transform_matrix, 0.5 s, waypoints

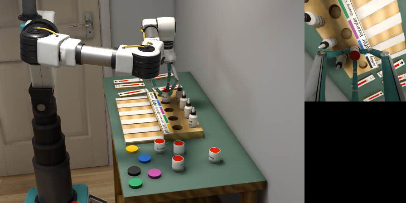R 524 44 88, -1 -1 -100, -62 79 0, 34, tips 0 -25 198, 18 11 198, -21 11 199. Base. Camera 316 -1632 842, 8 90 -43, 100 -9 -1
matrix: -0.787 -0.617 -0.009 0.524 -0.617 0.787 -0.005 0.044 0.010 0.001 -1.000 0.088; gripper: 0.034; thumb: 0.000 -0.025 0.198; index: 0.018 0.011 0.198; middle: -0.021 0.011 0.199
base: 0.000 0.000 0.000

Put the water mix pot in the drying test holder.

matrix: -0.787 -0.617 -0.005 0.525 -0.617 0.787 0.002 0.052 0.002 0.005 -1.000 0.082; gripper: 0.019; thumb: 0.000 -0.016 0.196; index: 0.012 0.008 0.197; middle: -0.011 0.001 0.195
